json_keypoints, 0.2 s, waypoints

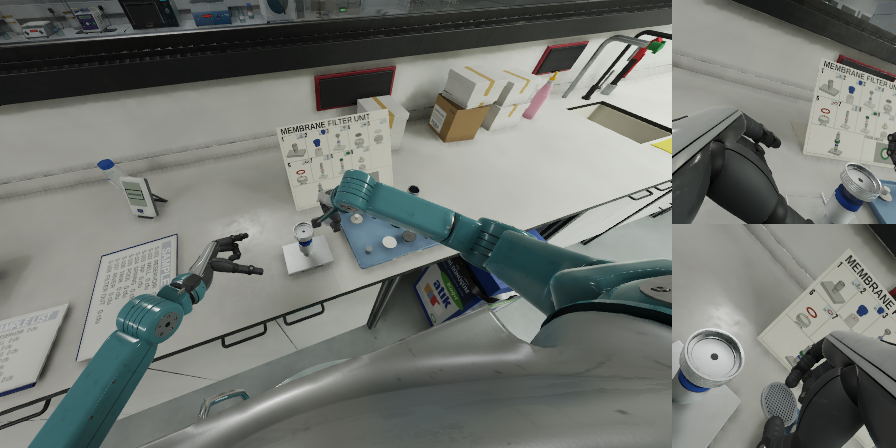R 483 -139 157, 0 0 -100, 100 8 0, 22, tips 16 21 107, 17 71 108, 6 44 68. L 435 81 173, 17 -85 -50, -98 -19 0, 72, tips 15 12 123, 16 -106 124, 6 -44 74. Base. Camera 93 -24 653, 59 -20 -78, -33 -95 0
{"right": {"points": [482.6, -139.0, 276.9, 461.7, -140.8, 156.9, 503.4, -137.4, 156.8], "thumb": [16.3, 20.7, 106.8], "index": [16.6, 71.4, 108.3], "middle": [6.2, 43.5, 68.2]}, "left": {"points": [414.9, 183.1, 233.1, 390.0, 72.1, 173.4, 480.2, 89.9, 173.3], "thumb": [15.2, 12.3, 123.0], "index": [15.6, -105.5, 123.8], "middle": [6.1, -43.9, 74.4]}, "base": [0.0, 0.0, 0.000]}

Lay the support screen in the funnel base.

{"right": {"points": [485.6, -133.0, 279.3, 466.4, -134.6, 159.3, 504.9, -131.2, 159.4], "thumb": [16.3, 22.8, 105.7], "index": [16.7, 68.6, 107.5], "middle": [6.1, 43.5, 68.1]}, "left": {"points": [415.0, 182.7, 233.2, 390.2, 71.7, 173.5, 480.1, 89.5, 173.4], "thumb": [15.1, 11.9, 123.1], "index": [15.8, -105.7, 124.2], "middle": [6.1, -43.9, 74.3]}}
